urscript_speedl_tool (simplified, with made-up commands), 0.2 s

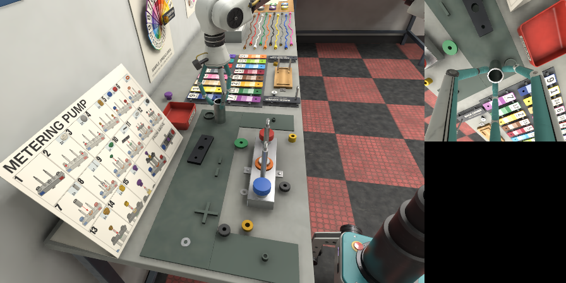R -11 471 731, 0 100 0, -31 0 95, 37, tips 0 -24 200, 21 13 200, -23 13 200. Base. Camera 550, -5 66 75, 100 7 0

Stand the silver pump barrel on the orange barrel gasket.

speedl(in_tool([0.000, 0.000, 0.000, 0.00, 0.00, 0.00]), a=5)
rq_move(226)
set_thumb([0.000, 0.043, -0.016])
set_index([-0.050, -0.032, -0.021])
set_middle([0.049, -0.025, -0.019])
set_base([0.000, 0.000, 0.00])
